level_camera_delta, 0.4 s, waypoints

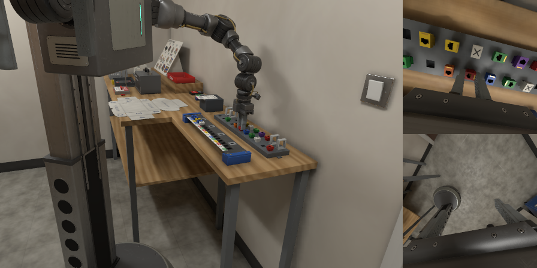R -160 32 310, 0 100 0, -24 0 -97, 110. L 201 439 1212, 0 100 0, 37 0 -93, 22. Base. Camera 479, 1 37 93, 100 -3 0

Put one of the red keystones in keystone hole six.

R500500500 L490464500500490500490 B500500500
